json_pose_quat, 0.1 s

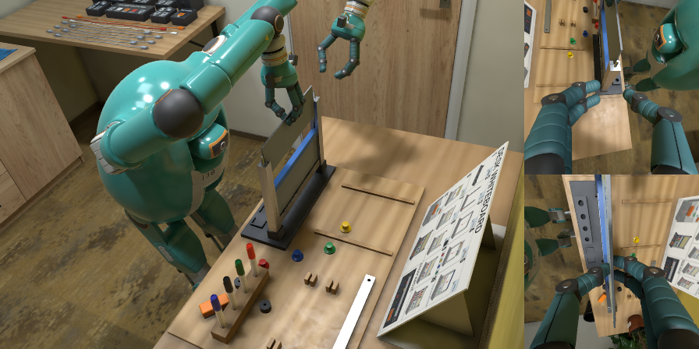R 398 17 309, 13 -4 -99, 99 2 13, 0, tips 0 -8 145, 12 7 146, -12 7 146. L 422 229 322, -20 -60 -78, -98 12 16, 32, tips 0 25 145, 12 -24 146, -12 -24 146. Base. Camera 901 -824 980, -45 61 -65, 86 48 -14
{"right": {"position": [0.398, 0.017, 0.309], "rotation": [0.061, 0.700, 0.711, 0.030], "gripper": 0.000, "thumb": [0.000, -0.008, 0.145], "index": [0.012, 0.007, 0.146], "middle": [-0.012, 0.007, 0.146]}, "left": {"position": [0.422, 0.229, 0.322], "rotation": [0.295, 0.643, -0.688, 0.159], "gripper": 0.032, "thumb": [0.000, 0.025, 0.145], "index": [0.012, -0.024, 0.146], "middle": [-0.012, -0.024, 0.146]}, "base": [0.000, 0.000, 0.000]}

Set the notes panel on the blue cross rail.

{"right": {"position": [0.398, 0.018, 0.276], "rotation": [0.052, 0.701, 0.711, 0.019], "thumb": [0.000, 0.014, 0.132], "index": [0.012, -0.014, 0.135], "middle": [-0.012, -0.013, 0.135]}, "left": {"middle": [-0.012, -0.023, 0.146]}}
